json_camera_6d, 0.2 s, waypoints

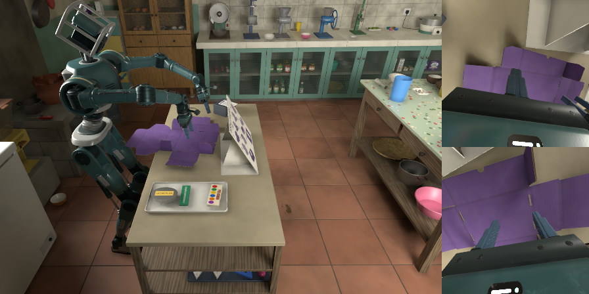R -177 -80 1711, 19 83 52, -15 55 -82, 70. L -77 -225 1897, 30 93 23, -15 28 -95, 0. Base. Camera 980, -1 -83 -55
{"right": {"position": [-0.177, -0.080, 1.711], "rotation": [0.969, -0.077, -0.233, -0.154, 0.549, -0.821], "gripper": 0.070}, "left": {"position": [-0.077, -0.225, 1.897], "rotation": [0.944, -0.247, -0.220, -0.147, 0.284, -0.948], "gripper": 0.000}, "base": [0.000, 0.000, 0.000]}

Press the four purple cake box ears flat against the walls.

{"right": {"position": [-0.183, -0.062, 1.749], "rotation": [0.971, -0.074, -0.229, -0.154, 0.540, -0.828], "gripper": 0.070}, "left": {"position": [-0.048, -0.220, 1.934], "rotation": [0.942, -0.258, -0.214, -0.157, 0.225, -0.962], "gripper": 0.000}, "base": [0.000, 0.000, 0.000]}
